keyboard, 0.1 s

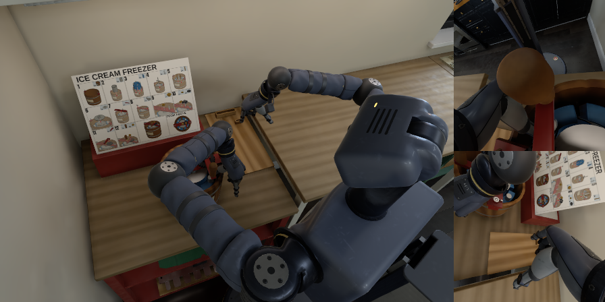R 155 780 772, 29 95 7, -93 27 24, 68, tips 15 -10 124, 15 102 125, 6 44 74, -10 40 66, -21 39 60. L 51 925 578, -23 97 1, -76 -19 63, 70, tips 15 11 123, 15 -104 124, 6 -44 74, -9 -40 66, -21 -39 60. Base. Camera 1063, 5 78 62, 100 -6 0

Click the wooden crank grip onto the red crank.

L> s1 x15
